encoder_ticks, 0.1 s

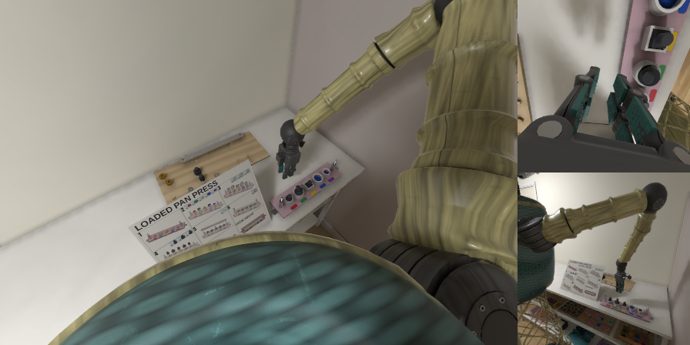R joints 120 41 18 119 -92 -35 -31, 589 -323 105, 0 0 -100, -100 -10 0, 24. Torso joints 835. Base. Head -20 54. Camera 119 -26 853, 55 -20 -81, -34 -94 0
3409,2511,2250,3398,996,1649,1694,24,835,0,0,2048,1819,2666

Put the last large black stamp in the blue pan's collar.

3376,2460,2298,3366,1033,1647,1701,28,837,0,0,2048,1818,2665
